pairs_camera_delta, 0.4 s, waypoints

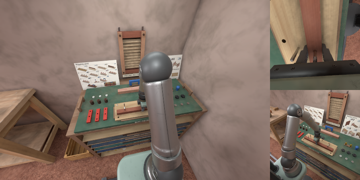R 64 159 788, 0 73 69, 18 68 -71, 36. Base. Camera 718, 0 -73 -69

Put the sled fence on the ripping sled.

position x=+0 y=+0 z=+0 grip=+11
